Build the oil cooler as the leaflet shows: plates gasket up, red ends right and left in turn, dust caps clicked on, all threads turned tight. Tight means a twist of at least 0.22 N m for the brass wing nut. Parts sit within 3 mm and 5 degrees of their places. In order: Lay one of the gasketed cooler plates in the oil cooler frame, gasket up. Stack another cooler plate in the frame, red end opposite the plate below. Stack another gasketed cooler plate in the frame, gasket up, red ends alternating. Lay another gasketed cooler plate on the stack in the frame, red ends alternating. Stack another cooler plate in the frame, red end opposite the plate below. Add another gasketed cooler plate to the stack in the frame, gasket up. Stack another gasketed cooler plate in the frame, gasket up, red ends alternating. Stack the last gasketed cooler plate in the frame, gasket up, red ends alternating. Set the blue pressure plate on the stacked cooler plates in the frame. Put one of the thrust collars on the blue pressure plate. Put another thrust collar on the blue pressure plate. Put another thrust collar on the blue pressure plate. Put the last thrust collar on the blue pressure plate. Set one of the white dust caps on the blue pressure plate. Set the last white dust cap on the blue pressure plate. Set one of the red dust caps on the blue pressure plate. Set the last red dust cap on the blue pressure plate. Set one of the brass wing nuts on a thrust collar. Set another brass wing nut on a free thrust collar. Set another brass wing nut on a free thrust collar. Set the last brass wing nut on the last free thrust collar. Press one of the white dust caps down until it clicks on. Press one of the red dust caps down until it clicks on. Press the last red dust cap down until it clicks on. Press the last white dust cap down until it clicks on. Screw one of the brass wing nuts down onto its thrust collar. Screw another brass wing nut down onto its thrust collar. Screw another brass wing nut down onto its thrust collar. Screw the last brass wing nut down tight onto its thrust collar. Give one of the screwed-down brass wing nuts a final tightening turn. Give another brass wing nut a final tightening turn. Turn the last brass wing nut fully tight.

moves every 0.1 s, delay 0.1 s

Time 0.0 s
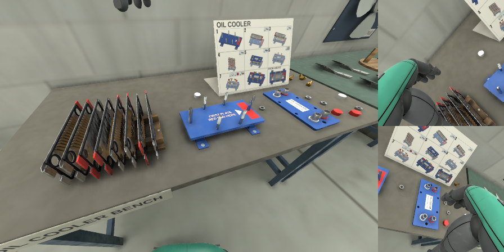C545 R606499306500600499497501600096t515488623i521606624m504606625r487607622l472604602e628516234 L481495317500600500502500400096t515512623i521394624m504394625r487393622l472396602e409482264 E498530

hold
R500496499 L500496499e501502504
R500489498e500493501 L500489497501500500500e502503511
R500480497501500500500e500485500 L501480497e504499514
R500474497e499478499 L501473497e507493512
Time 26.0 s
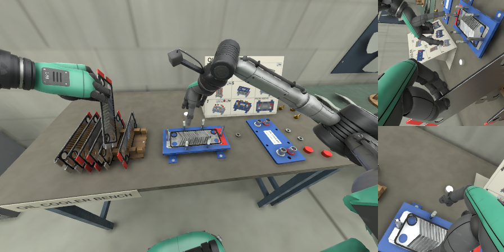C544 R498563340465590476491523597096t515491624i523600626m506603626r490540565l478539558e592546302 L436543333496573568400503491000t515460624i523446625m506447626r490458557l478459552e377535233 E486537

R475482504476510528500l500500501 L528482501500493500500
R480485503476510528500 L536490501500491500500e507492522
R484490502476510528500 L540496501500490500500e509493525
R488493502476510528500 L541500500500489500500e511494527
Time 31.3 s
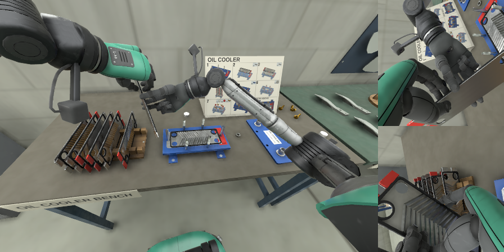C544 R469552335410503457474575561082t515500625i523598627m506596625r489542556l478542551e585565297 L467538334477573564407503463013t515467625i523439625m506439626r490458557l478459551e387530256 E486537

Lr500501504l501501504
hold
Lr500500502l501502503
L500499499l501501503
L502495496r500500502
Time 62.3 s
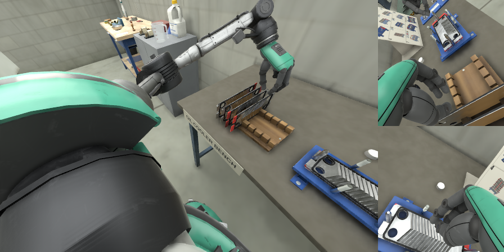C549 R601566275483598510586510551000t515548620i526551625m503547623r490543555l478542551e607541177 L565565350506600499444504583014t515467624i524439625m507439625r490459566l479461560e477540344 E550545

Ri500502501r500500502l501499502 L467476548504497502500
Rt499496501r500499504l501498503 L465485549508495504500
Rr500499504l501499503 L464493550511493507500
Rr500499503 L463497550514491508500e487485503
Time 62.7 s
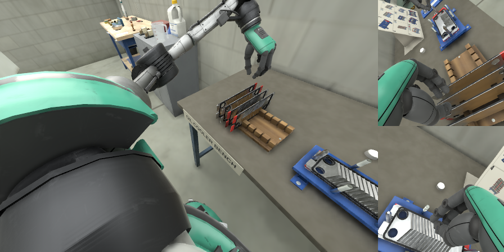C549 R601566275483598510586510551000t516546621i526554626m504549625r490542558l478541552e607541177 L551557371502600506440496580014t515467624i524439625m507439625r490459566l479461560e474534345 E550545

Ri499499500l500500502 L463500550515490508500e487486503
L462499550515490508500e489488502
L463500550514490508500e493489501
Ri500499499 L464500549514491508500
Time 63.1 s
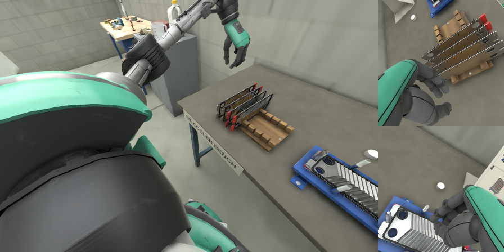C549 R601566275483598510586510551000t516545621i525553626m504549625r490542560l478541554e607541177 L537556390490597523432477569014t515467624i524439625m507439625r490459566l479461560e469530346 E550545

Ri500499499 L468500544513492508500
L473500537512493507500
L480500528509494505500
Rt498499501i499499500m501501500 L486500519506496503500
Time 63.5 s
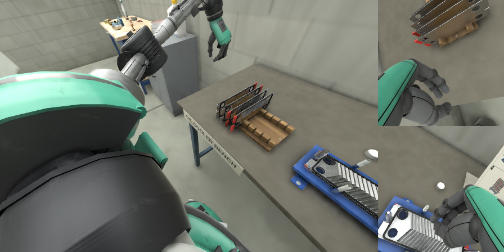C549 R601565275483598510586510551000t516544621i525553625m504549625r490542560l478541555e607541177 L521556410475589539427457553014t515467624i524439625m507439625r490459566l479461560e469525346 E550545

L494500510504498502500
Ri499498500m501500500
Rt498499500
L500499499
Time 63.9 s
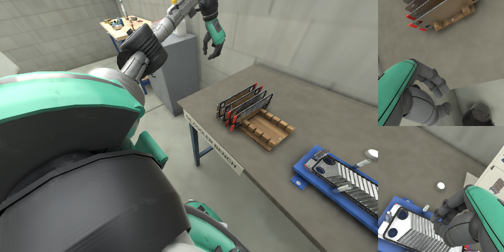C549 R601565275483598510586510551000t515545622i525553626m505550625r490542560l478541555e607541177 L519556414472587542427453549014t515467624i524439625m507439625r490459566l479461560e469525346 E550545

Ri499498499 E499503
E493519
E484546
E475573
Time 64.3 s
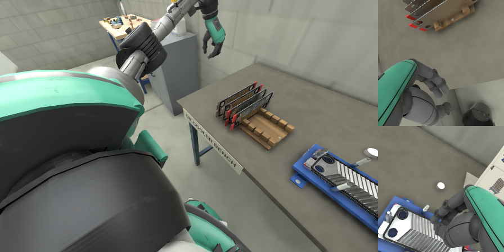C551 R600565276483598510585510552000t515544622i524552626m505550625r490542560l478541555e607540179 L516555415472587541426453548014t515467624i524439625m507439625r490459566l479461560e467524346 E549547

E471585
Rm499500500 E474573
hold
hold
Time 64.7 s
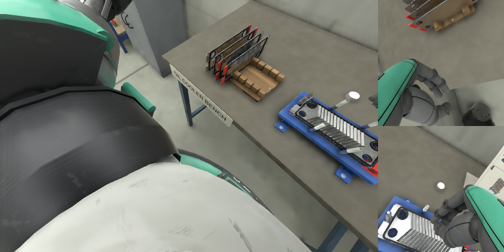C570 R595560294482598508579510561000t515544622i524552626m505550625r490542560l478541555e613536198 L497551422467587538421453540014t515467624i524439625m507439625r490459566l479461560e456520348 E543565

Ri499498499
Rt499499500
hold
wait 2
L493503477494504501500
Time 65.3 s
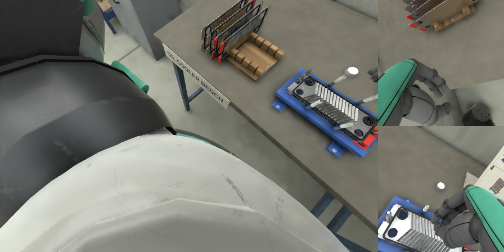C572 R594560296482598508578510562000t515544621i524552625m504549625r490542560l478541555e614536201 L494551423467587537421453539014t515467624i524439625m507439625r490459566l479461560e454520349 E542568

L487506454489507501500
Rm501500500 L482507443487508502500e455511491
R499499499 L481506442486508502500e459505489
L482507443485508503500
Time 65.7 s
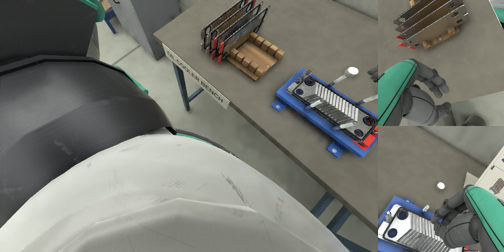C572 R594560296482598508578510562000t515544621i524552625m505549625r490542560l478541555e614536201 L489553405468590529426457552014t515467624i524439625m507439625r490459566l479461560e437524345 E542568

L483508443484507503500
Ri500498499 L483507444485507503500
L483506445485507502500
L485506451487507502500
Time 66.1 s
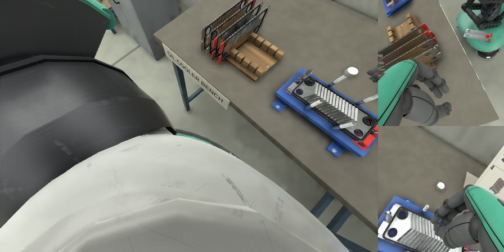C572 R594560296482598507578510562000t515544621i524551625m505549625r490542560l478541555e613536200 L481556381466593515435466567014t515467624i524439625m507439625r490459566l479461560e424525340 E542568

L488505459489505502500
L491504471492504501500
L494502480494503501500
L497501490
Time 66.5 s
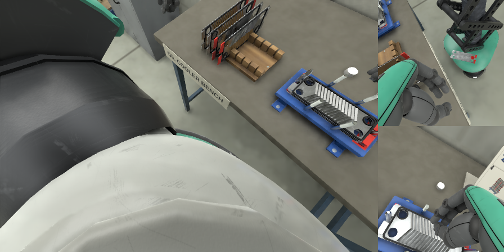C572 R594560296482598508578510562000t515544621i524551625m505549625r490542560l478541555e614536201 L476558366465593505441474576014t515467624i524439625m507439625r490459566l479461560e417524336 E542568

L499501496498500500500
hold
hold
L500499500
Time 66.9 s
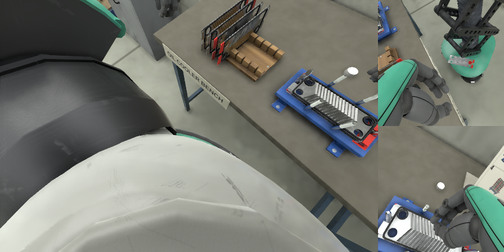C572 R594560296482598508578510562000t515544621i524551625m505549625r490542560l478541555e614536201 L476558364465593503441475577014t515467624i524439625m507439625r490459566l479461560e417524335 E542568

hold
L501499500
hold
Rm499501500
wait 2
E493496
